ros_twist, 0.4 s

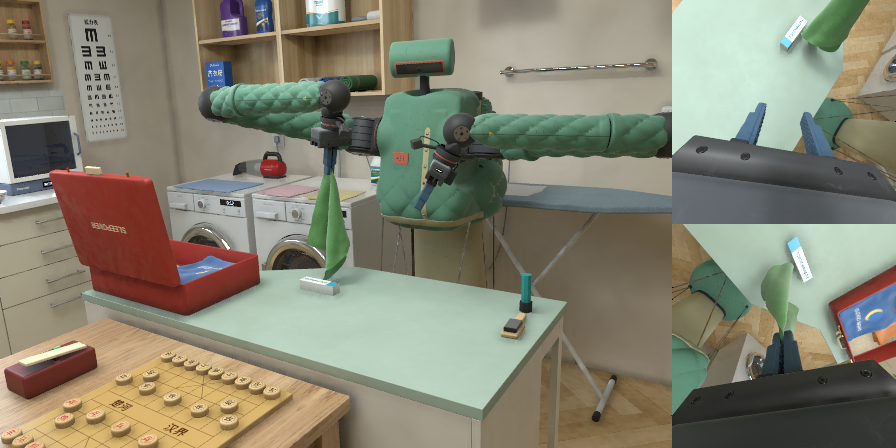R 550 -55 1130, -3 -18 -98, 94 -33 3, 3. L 547 232 1058, 16 -47 -87, -93 -37 3, 49. Base. Camera 1869 917 1375, -79 -57 -24, -58 82 -5

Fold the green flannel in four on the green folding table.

right_twist: {linear: {x: 0.033, y: 0.013, z: 0.088}, angular: {x: -0.42, y: 0.11, z: 0.42}}
right_gripper: {position: 0.001}
left_twist: {linear: {x: 0.036, y: -0.044, z: 0.027}, angular: {x: -0.22, y: -0.09, z: -0.46}}
left_gripper: {position: 0.049}
cmd_vel: {linear: {x: 0.000, y: 0.000}, angular: {z: 0.000}}
